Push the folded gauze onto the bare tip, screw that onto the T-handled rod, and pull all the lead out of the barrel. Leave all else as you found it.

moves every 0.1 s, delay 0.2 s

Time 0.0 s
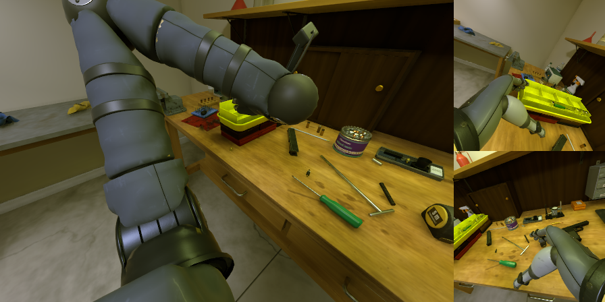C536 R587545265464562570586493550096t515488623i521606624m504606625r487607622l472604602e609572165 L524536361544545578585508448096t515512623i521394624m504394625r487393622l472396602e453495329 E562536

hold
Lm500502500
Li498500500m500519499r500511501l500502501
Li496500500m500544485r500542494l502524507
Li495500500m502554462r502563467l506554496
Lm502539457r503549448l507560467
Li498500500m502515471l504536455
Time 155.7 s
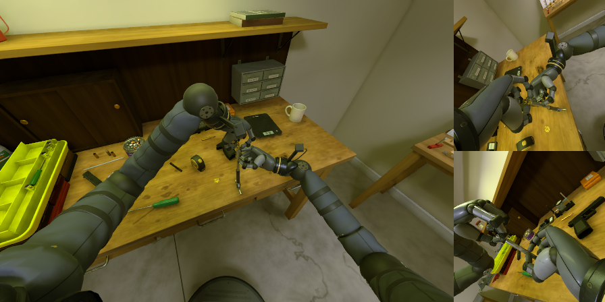C546 R508606339406500466466500594000t518536607i519555608m507545563r490543556l478541551e594619261 L509590339500600499424500435003t510466606i526441608m506456574r490458566l479460559e431593307 E503546

Lt502496499i499506499
Lt500493498i501509498
Lt499494498i501508498
hold
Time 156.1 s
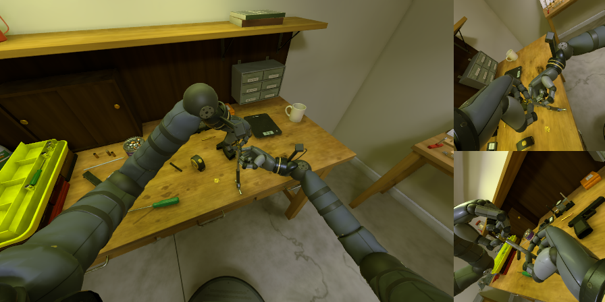C546 R508606339406500466466500594000t518536607i519555608m507545563r490543556l478541551e593619261 L509590339500600500424500435001t519465605i518442607m506456574r490458566l479460559e431593307 E503546

Lt498495498i502507497
Lt497494498
Li503507497
Lt497493497
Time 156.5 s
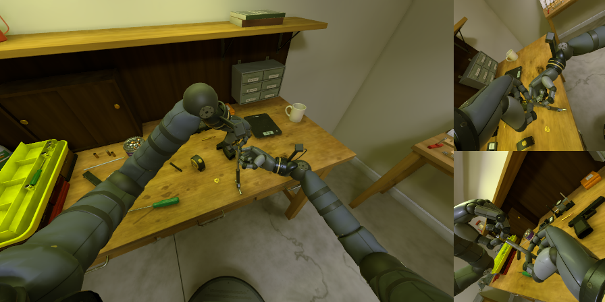C546 R508606339406500466466500594000t518536607i519555608m507545563r490543556l478541551e593619261 L509590339500600500424500435000t518465606i519443608m506456574r490458566l479460559e431593307 E503546

Li502507497
Lt499492497i501507497
Li500507497
Lt498499500i502501500
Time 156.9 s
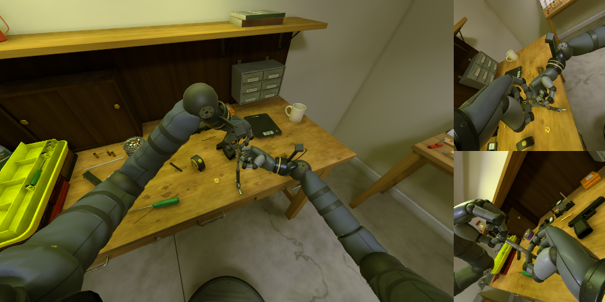C546 R508606340406500466466500594000t518536607i519555608m507545563r490543556l478541551e593619261 L509590339500600500424500435000t513464606i524445608m506456574r490458566l479460559e431593307 E503546

Lt497502500i503497500
Lt496503500i503495500
Lt499503500i501496500
Lt504503500i497496500
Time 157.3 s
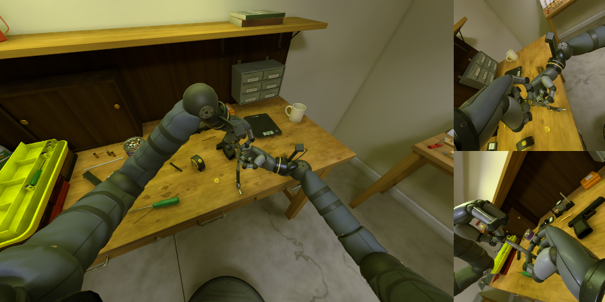C546 R508606340406500466466500594000t518536607i519555608m507545563r490543556l478541551e593619261 L509590339500600500424500435000t509464606i527445607m506456574r490458566l479460559e431593307 E503546

Lt509503500i493496500
Lt509502500i491497500
Lt506500500i494500500
Lt503497499i498504499
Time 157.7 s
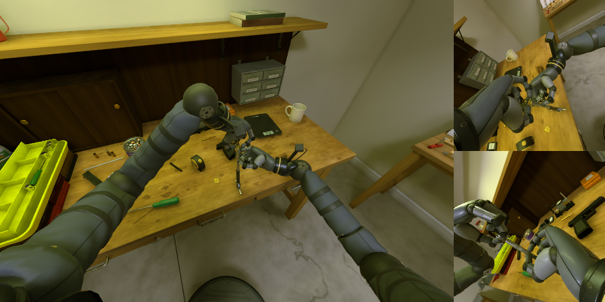C546 R508606339406500466466500594000t518536607i519555608m507545563r490543556l478541551e593619261 L509590339500600499424500435005t515467606i523439607m506456574r490458566l479460559e431593307 E503546

Lt501494498i500508498
Lt500493498i501509498
Lt499495498
Lt498495498
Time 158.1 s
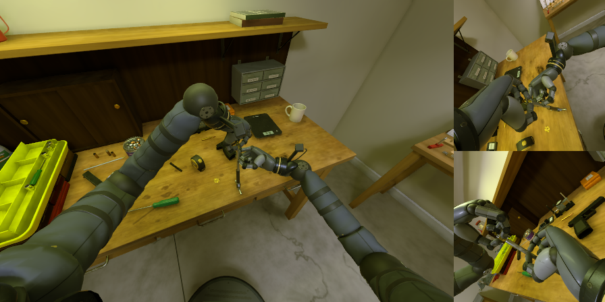C546 R508606339406500466466500594000t518536607i519555608m507545563r490543556l478541551e593619261 L509590339500600500424500435001t519465605i518442607m506456574r490458566l479460559e431593307 E503546

Lt498494498i502507497
Lt498494498i503507497
Lt497493498
Lt497493497i502507497
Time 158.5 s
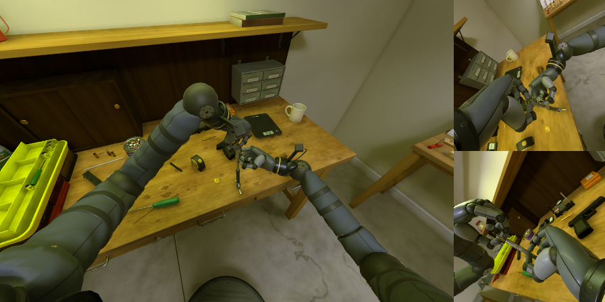C546 R508606339406500466466500594000t518536607i519555608m507545563r490543556l478541551e593619261 L509590339500600500424500435000t517465606i520443608m506456574r490458566l479460559e431593307 E503546

Lt498492497i501507497
Li500507497
hold
Lt497501500i502499500
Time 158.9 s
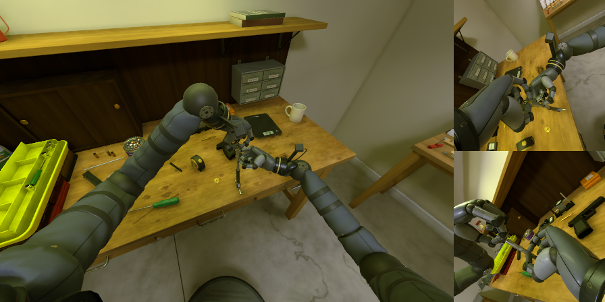C546 R508606340406500466466500594000t518536607i519555608m507545563r490543556l478541551e593619261 L509590339500600500424500435000t512463606i524446608m506456574r490458566l479460559e431593307 E503546

Lt496503500i504496500
hold
Lt502502499i500495500
Lt507503500i494495500
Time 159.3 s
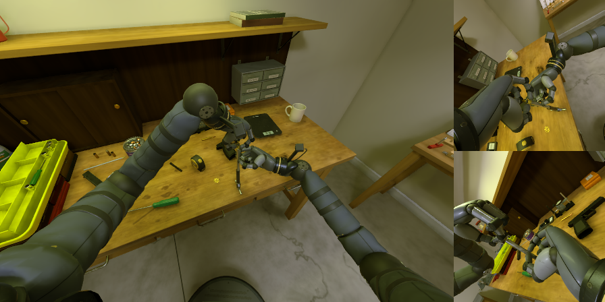C546 R508606340406500465465500594000t518536607i519555608m507545563r490543556l478541551e593619261 L509590339500600500424500435000t508464606i527444607m506456574r490458566l479460559e431593307 E503546

Lt510503500i491496500
Lt508501500i493499500
Lt504498499i496503499
Lt501495499i499507499
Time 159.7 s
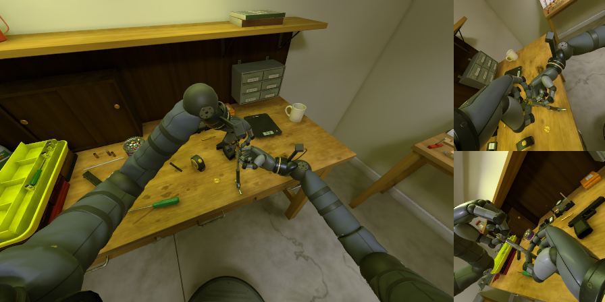C546 R508606339406500466466500594000t518536607i519555608m507545563r490543556l478541551e593619261 L509590339500600499424500435005t516468606i520439607m506456574r490458566l479460559e431593307 E503546

Lt500493498i501509498
Lt499494499
Rt501507496
Lt498494498i502507497
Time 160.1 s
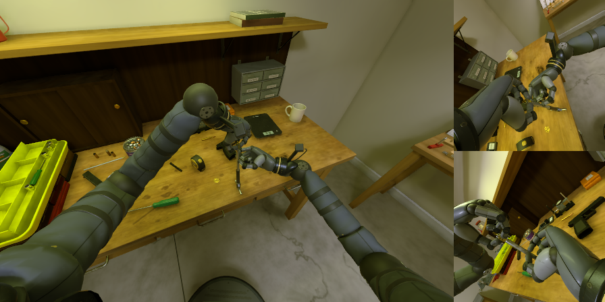C546 R508606339406500466466500594000t518536607i519555608m507545563r490543556l478541551e594619261 L509590339500600500424500435001t519465605i518443608m506456574r490458566l479460559e431593307 E503546

hold
Lt498494497i503507496
Lt497493497i502508497
hold
